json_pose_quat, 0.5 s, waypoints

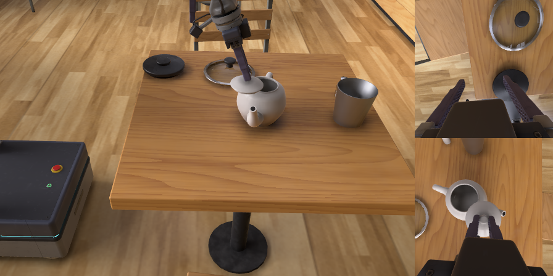R 947 -258 182, 37 -1 -93, -3 -100 0, 19. L 794 170 166, 0 0 -100, 0 -100 0, 80. Camera 845 -1086 658, 1 77 -64, 100 1 2
{"right": {"position": [0.947, -0.258, 0.182], "rotation": [0.004, 0.982, -0.015, 0.187], "gripper": 0.019}, "left": {"position": [0.794, 0.170, 0.166], "rotation": [0.001, -1.000, 0.000, 0.001], "gripper": 0.080}}

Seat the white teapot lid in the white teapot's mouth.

{"right": {"position": [1.000, -0.203, 0.182], "rotation": [0.004, 0.982, -0.015, 0.190], "gripper": 0.011}, "left": {"position": [0.794, 0.171, 0.165], "rotation": [0.000, -1.000, 0.000, 0.000]}}
